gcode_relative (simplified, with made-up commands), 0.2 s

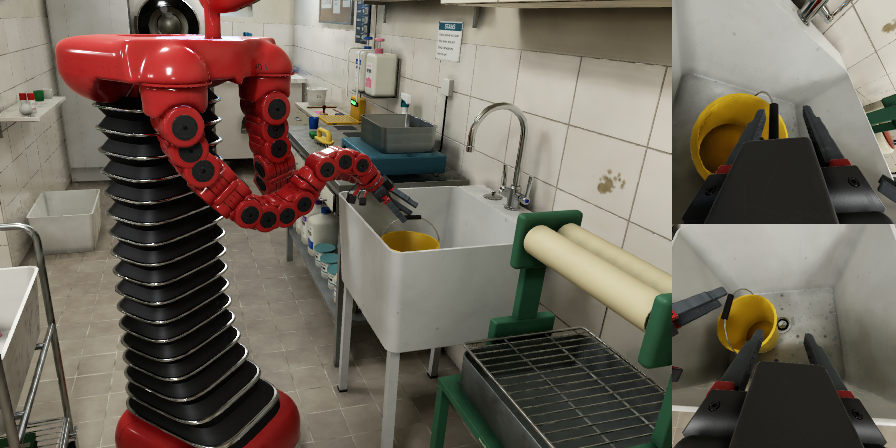R 452 400 892, 40 55 -73, 65 -73 -20, 60. L 417 598 842, 87 18 -46, 47 -55 69, 55. Camera 1031 -1070 1448, -45 82 -36, 87 49 4

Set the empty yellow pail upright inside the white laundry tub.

T2 G91 G1 X-8.8 Y8.0 Z37.7
